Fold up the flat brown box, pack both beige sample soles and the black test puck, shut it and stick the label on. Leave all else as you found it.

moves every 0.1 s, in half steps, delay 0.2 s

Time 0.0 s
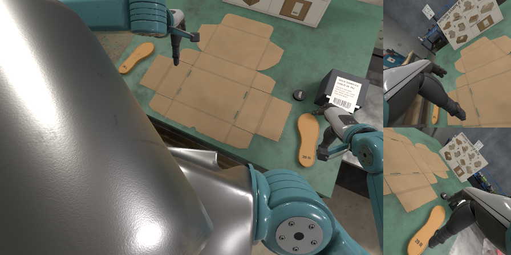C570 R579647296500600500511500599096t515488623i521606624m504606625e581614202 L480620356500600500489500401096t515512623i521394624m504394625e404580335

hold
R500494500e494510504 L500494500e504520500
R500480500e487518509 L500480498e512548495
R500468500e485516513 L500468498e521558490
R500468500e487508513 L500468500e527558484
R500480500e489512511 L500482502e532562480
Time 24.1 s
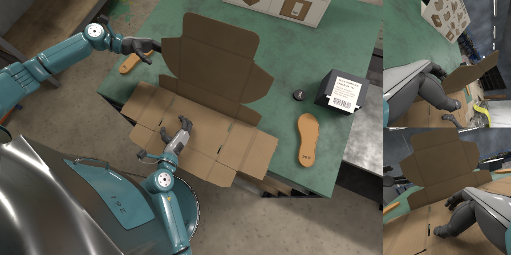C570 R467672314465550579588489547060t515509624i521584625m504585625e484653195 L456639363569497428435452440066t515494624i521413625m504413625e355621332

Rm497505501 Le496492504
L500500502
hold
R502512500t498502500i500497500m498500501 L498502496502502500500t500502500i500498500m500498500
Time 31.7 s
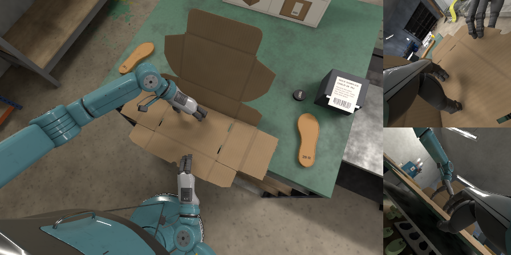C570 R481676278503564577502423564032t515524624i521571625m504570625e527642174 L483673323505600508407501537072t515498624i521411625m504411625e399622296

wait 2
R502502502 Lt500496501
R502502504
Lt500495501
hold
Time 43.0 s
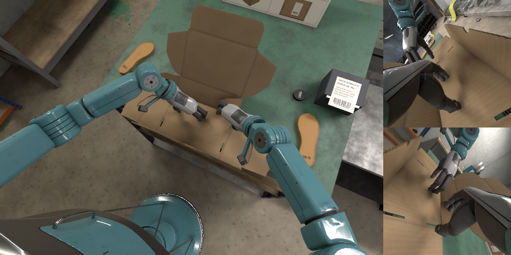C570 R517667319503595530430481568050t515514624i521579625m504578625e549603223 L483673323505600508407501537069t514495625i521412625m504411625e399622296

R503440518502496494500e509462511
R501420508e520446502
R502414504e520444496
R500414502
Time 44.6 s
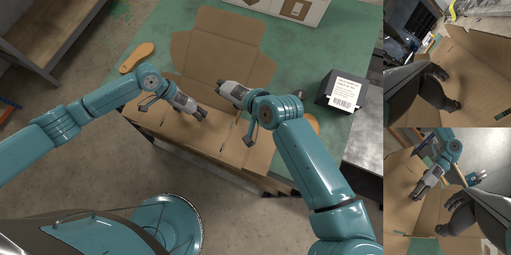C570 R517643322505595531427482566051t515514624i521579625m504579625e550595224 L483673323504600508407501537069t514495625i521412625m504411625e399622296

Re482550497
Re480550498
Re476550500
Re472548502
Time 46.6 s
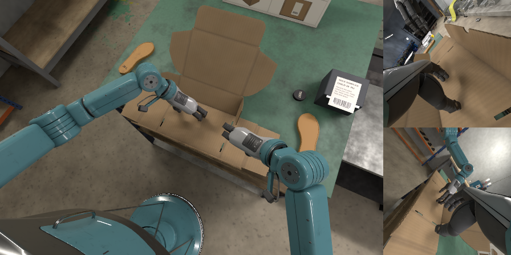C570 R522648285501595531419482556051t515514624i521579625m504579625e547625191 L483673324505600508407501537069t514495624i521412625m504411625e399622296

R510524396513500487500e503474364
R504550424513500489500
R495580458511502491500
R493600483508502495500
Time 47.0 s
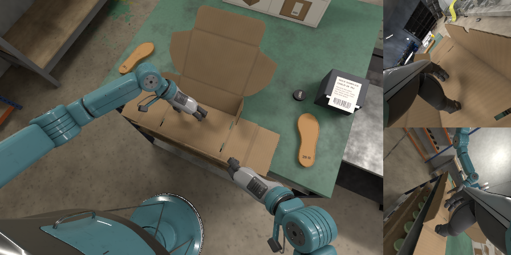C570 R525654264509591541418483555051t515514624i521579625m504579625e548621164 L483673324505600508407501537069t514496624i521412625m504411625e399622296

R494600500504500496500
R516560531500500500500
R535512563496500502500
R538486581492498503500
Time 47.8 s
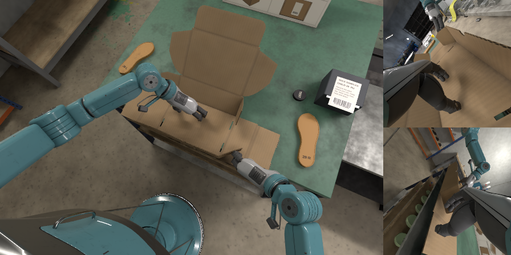C570 R529668281506593537418483555050t515514624i521579625m504579625e543630182 L483673324505600508407502537069t514496624i521412625m504411625e399622296

R434490553470496520500m500501500
R425498532469496518500
R421504514469496512500
R421512488474498504500
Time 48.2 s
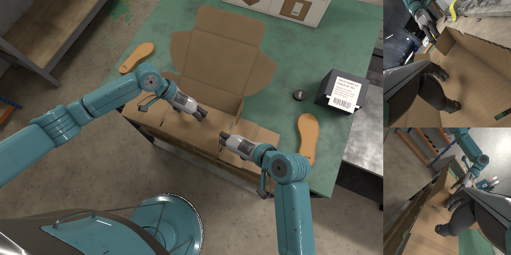C570 R516666291493598518419484556050t515514624i521579625m504579625e540630202 L483673324505600508407502537069t514496624i521412625m504411625e399622296

R428508470482498499500
R456474474
R485434491498500500500
R500412502
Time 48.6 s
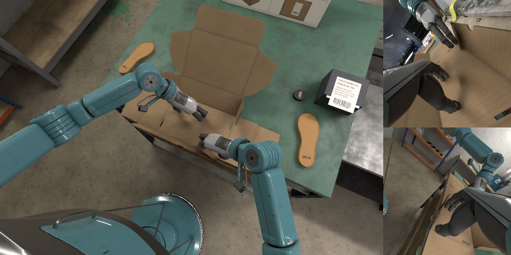C570 R502665286492600504418491556051t515514624i521579625m504579625e537632205 L483673324505600508407502537069t514496624i521412625m504411625e399622296

R502414502
R502446502
R502482502
hold
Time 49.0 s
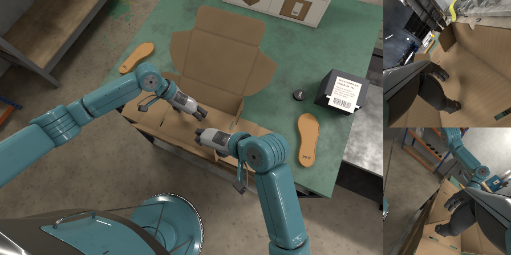C570 R501649286492600504418491557051t515514624i521579625m504579625e541627208 L483673324505600508407502537069t514496624i521412625m504411625e399622296

hold
hold
hold
hold
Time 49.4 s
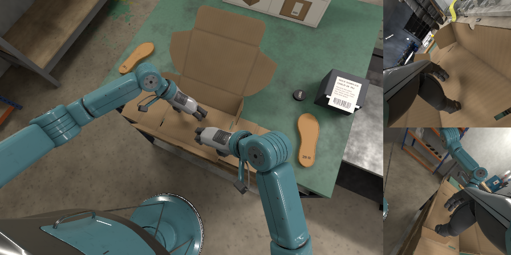C570 R502649286492600504418491557051t515514624i521579625m504579625e541627208 L483673324505600508407502537069t514496624i521412625m504411625e399622296

hold
R517502493506514500500
R535502483512528499500t501506500i500497500m500499500
R544502475514534499500t500502500i500498500m500498500
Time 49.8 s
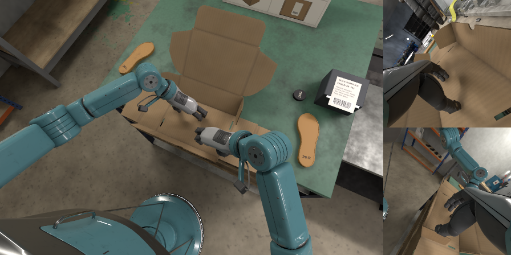C570 R503649286492600506420490559051t515514624i521579625m504580625e541627206 L483673324505600508407502537069t514495624i521412625m504411625e399622296

R542502477514534499500t501505500i500497500e506514424
R538504479516534499500t500499500i500499500
R536504479516534499500
R536504479514534499500i500501500
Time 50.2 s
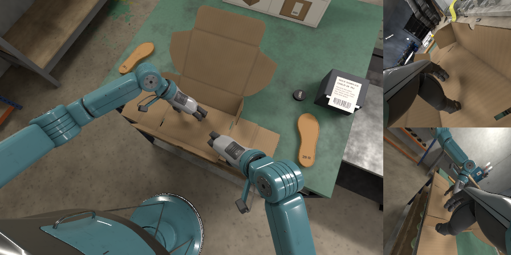C570 R511649281496598519437483576044t515518624i521577625m504578625e543630190 L483673324505600508407502537069t514496624i521412625m504411625e399622296

R534504479514534499500
R532504480516534497500
R530506480516534497500
R529506482514534499500
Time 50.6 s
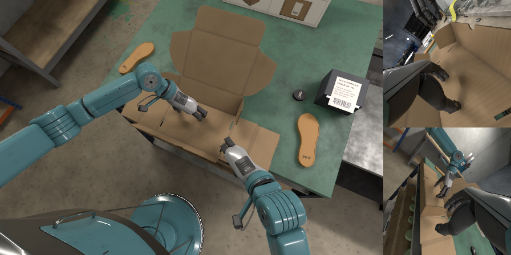C570 R519649277503595530458474587046t515516624i521577625m504578625e542631176 L483673324505600508407502537069t514496624i521412625m504411625e399622296

R527506482514536499500
R525506482516536499500
R525508482516534497500
R523510482518532499500
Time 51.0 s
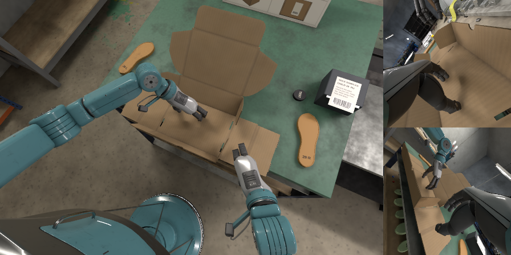C570 R525650273512591539481464591047t515516624i521577625m504578625e533636165 L483673324505600508407502537069t514496624i521412625m504411625e399622296

R523514482520530502500
R524526480524526502500
R524538478528524502500
R522552476530522502500
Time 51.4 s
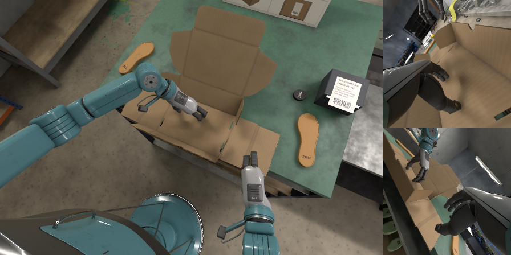C570 R530653269521585549501450587047t515516624i521578625m504578625e518641155 L483673324505600508407502537069t514496624i521412625m504411625e399622296

R520560479530522502500
R515564487530520500500
R510566499532516499500
R511562517530512496500
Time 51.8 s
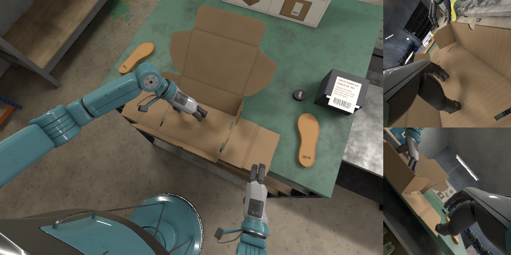C570 R535664265528573562514433573047t515516624i521578625m504578625e499644148 L483673324505600508407502537069t514496624i521412625m504411625e399622296

R517554535527506494500
R522532550518502495500
R526508554
R519476542498498506500
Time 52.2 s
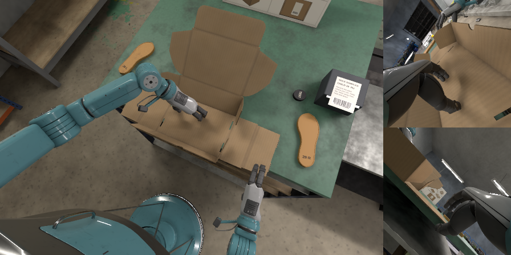C570 R538674271534559573515420558047t515516624i521578625m504578625e495648157 L483673324505600508407502537069t514496624i521412625m504411625e399622296

R510452525491496513500
R505434514489496517500
R499426512487494515500t500501500
R493434511483486511500
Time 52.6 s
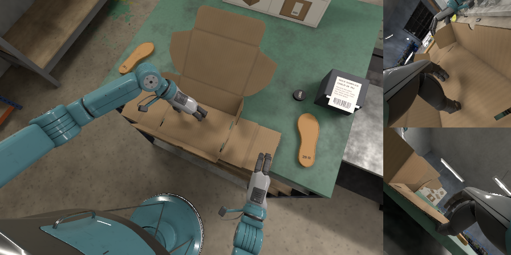C570 R541666277527564571520424561047t515515624i521578625m504578625e501648161 L483673324505600508407502537069t514496624i521412625m504411625e399622296

R489448513477478506500
R482456519474472504500t500502500
R476460522473472506500
R472464522473472506500t500503500
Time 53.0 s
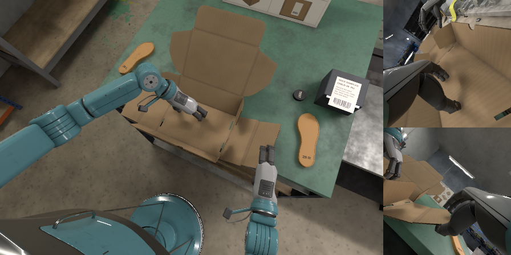C570 R538654280514576563514435575048t515515624i521578625m504578625e517644161 L483673324505600508407502537069t514496624i521412625m504411625e399622296

R470470524474472504500
R472474524478470500500
R474478524482468497500t500503500
R476482524487466493500
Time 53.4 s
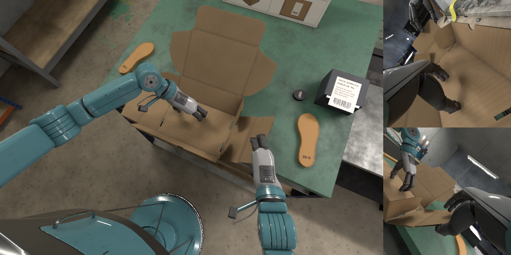C570 R531648284501587550499450587047t515516624i521578625m504578625e536635169 L483673324505600508407502537069t514496624i521412625m504411625e399622296

R476484524490464493500e545464544
R476486524490464493500e536468547
R476488526490464493500
R476490526490464493500
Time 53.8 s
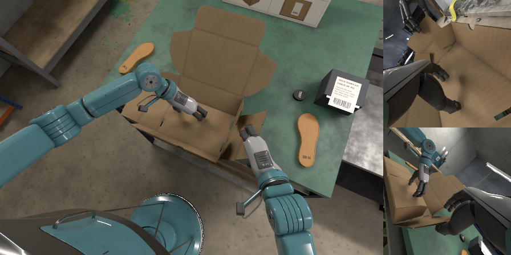C570 R525645288494591542474458587046t515517624i521578625m504578625e546627178 L483673324505600508407502537069t514496624i521412625m504411625e399622296

R476490526490464493500
R478492528491466491500
R480494531491466489500t501501500
R482494531491466489500
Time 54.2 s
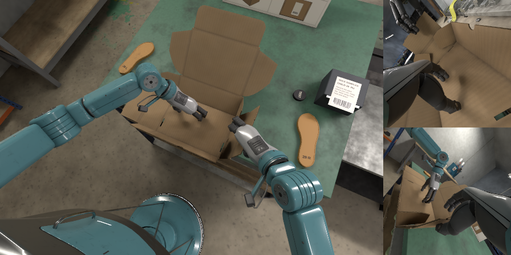C570 R520643293490594533450467580046t515517624i521578625m504578625e550622190 L483673324505600508407502537069t514496624i521412625m504411625e399622296

R482494531491466487500
R481496533491466485500
R483498535489466485500
R485498537489468485500
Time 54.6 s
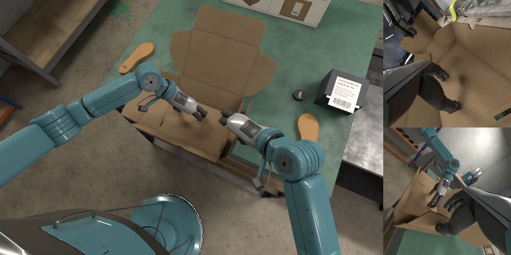C570 R516642298492597524429477566046t516517625i521578625m504578625e549619205 L483673324505600508407502537069t514496624i521412625m504411625e399622296

R487498535491470487500
R492500521495480492500
hold
Rt499501500
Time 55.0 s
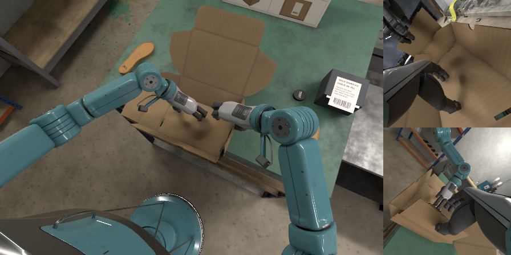C570 R514641304496598517415488551046t516517625i521578625m504578625e545614218 L483673324505600508407502537069t514496624i521412625m504411625e399622296

hold
Ri500497500m500498500
R506500502i500495500m500495500
R510502501t500501500
R512502501498498498500i500495500m500495500
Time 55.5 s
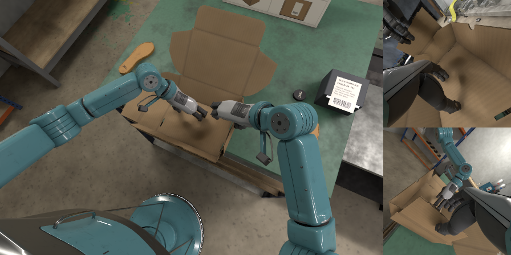C570 R514641304497598517415488551045t515516625i521576625m504577625e545614219 L483673324505600508407502537069t514496624i521412625m504411625e399622296

R510502501i500495500m500495500
R510502501500498498500i500495500
R512502499500498498500i500495500m500495500
R512502499i500495500m500496500
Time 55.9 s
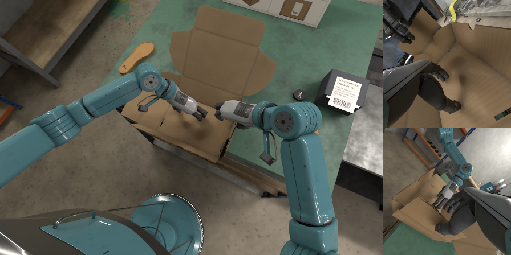C570 R516641304497599517414489550039t515516625i521570625m504570625e546613218 L483673324505600508407502537069t514496624i521412625m504411625e399622296

R510502501498498498500i500495500m500495500
R510502501i500495500m500495500
R510502501i500495500m500495500
R512500501500498498500i500495500m500495500
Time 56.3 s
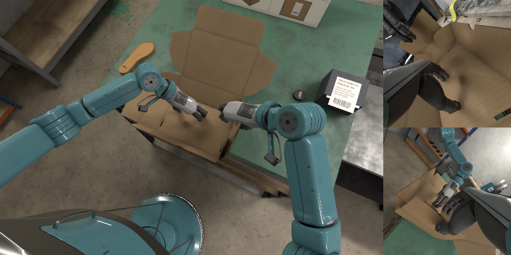C570 R518642303499599516413491549033t516516625i521564625m504565625e546613218 L483673324505600508407502537069t514496624i521412625m504411625e399622296

R510500501i500495500m500495500
R506502500i500495500m500495500
R504502502498500500500i500495500m500495500
Ri500494500m500495500
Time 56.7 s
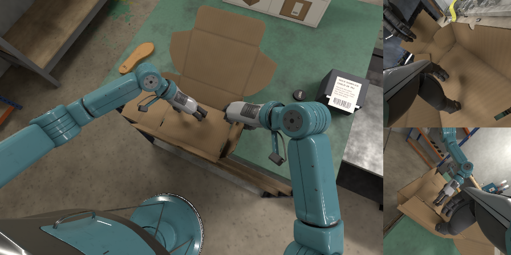C570 R520641303499599516413492548027t516517625i521558626m504558625e547612218 L483673324505600508407502537069t514496624i521412625m504411625e399622296

Ri500495500m500495500
R500502502t500507499i500498499m500500499
Rt501518497i499493496m500498498
Rt502530492i499486492m500495496
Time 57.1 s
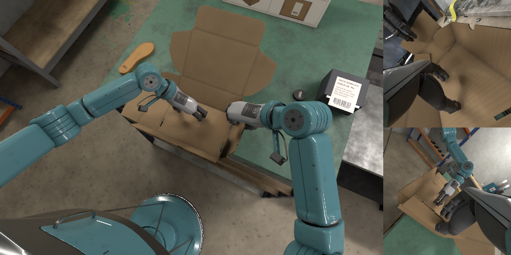C570 R521642303499599515413492548021t516517625i521552626m504553625e547612218 L483673324505600508407502537069t514496624i521412625m504411625e399622296

Rt503534488i499482490m500491495
Rt502524491i498487493
Rt502524490i497483492m501493498
Rt503525490i498481491m501492498
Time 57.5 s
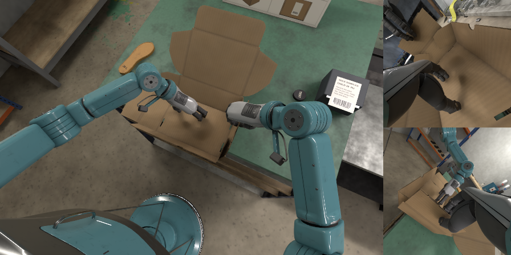C570 R521642303499599515413492548000t516534622i521545622m504548622e547612218 L483673324505600508407502537069t514496624i521412625m504411625e399622296

Rt503526489i497480490m501491497
Rt503528489i497480489m500491497
R500502502498500498500t503530487
R496504504493500485500
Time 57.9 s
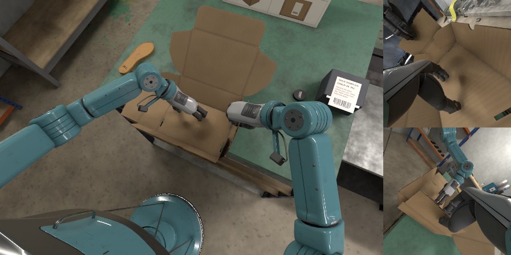C570 R521641303499599516413492548000t516532623i520544623m506546623e547612218 L483673324505600508407502537069t514496624i521412625m504411625e399622296

R491504507488500475500
R489504507484500469500
R491504507485500467500
R494506506485500467500
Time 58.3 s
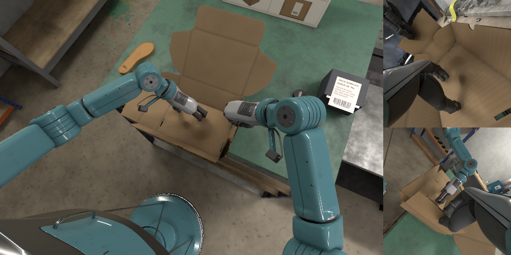C570 R520642303511599510413505548000t516532623i521543623m507545623e545609223 L483673324505600508407502537069t514496624i521412625m504411625e399622296

R494506506485500467500
R494508506485500467500t504531486m498492495
R496510506485500467500
R496514504485500467500
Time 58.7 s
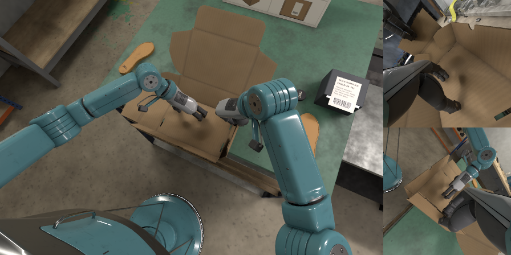C570 R519642303535594499417532546000t516532623i521543623m507545623e542604231 L483673324505600508407502537069t514496624i521412625m504411625e399622296

R496520506485500467500
R491532507485500467500
R487540509486500471500
R489530507491500481500
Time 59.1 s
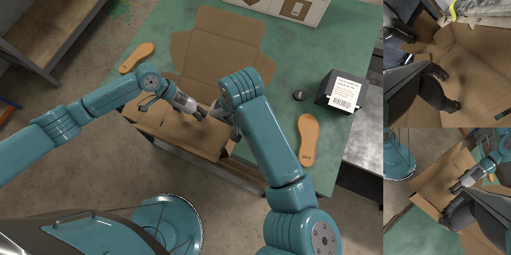C570 R519645304556582489427555541000t516531623i521543623m506544623e535602238 L483673324505600508407502537069t514496624i521412625m504411625e399622296

hold
R500506502
hold
hold
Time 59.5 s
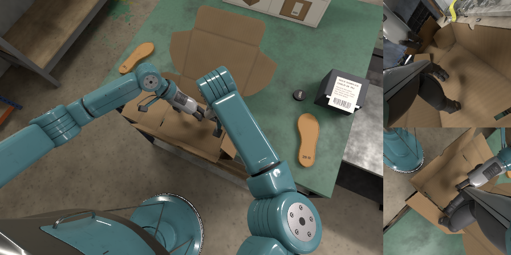C570 R518649304565574485435565538000t516531623i521543623m506544623e531602241 L483673324505600508407502537069t514496624i521412625m504411625e399622296

R508500499505500512500t502517495i498491496m499496498
R516494495510500521500t501500500i500499500m500499500
R523490492512500527500t500499500i500501500m500501500
R521490492512498527500t500499500i499502501m501502500
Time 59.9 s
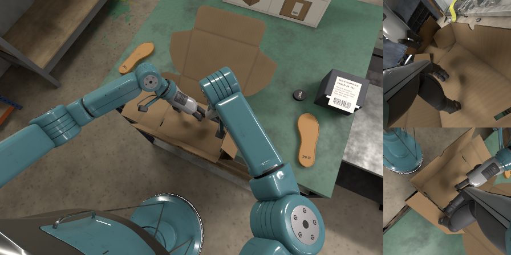C570 R519648304560579487431560540000t516530624i522542623m505545623e535603238 L483673324505600508407501537069t514496624i521412625m504411625e399622296

R521492492512498529500t500500499i500503501m501503500
R523494492512500529500t500500499i501507502m501504500
R525496492512500529500t500495500i501517502m501513501
R525496492514500529500t500489500i501527503m500518501
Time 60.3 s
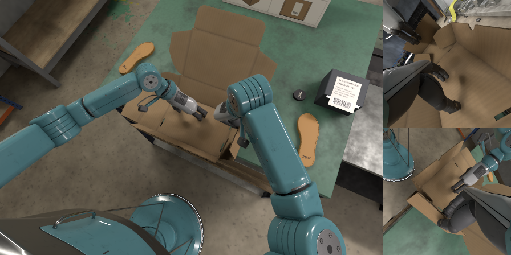C570 R523647302544590495420541544004t516526624i521543623m506547623e542605230 L483673324505600508407502537069t514496624i521412625m504411625e399622296

R523498492512500525500t500483500i500523501m499520501
R523500492510500523500t499488500i500518500m498516501
R521500494510500521500t499495500m498511501
R521502494509500519500t499501501
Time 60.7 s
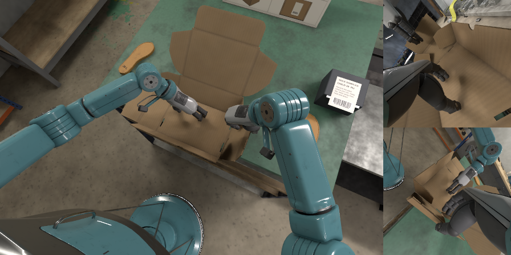C570 R527646300526596503414522547042t516512624i521570626m506569624e547608222 L483673324505600508407502537069t514496624i521412625m504411625e399622296

R519504493509500519500
R519502493508500521500
R521494494508500523500
R519480493510500521500t500501500e514498477
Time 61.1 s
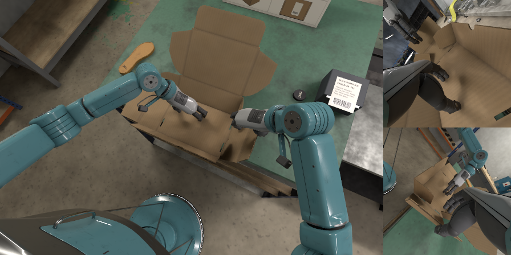C570 R530646298512599510412506548047t515512625i522574625m505574625e549611216 L483673324505600508407502537069t514496624i521412625m504411625e399622296

R514460495507500515500t500503500
R508442497503502508500t500504500
R502440498504504506500t500505500
R497450492507506509500t500505500
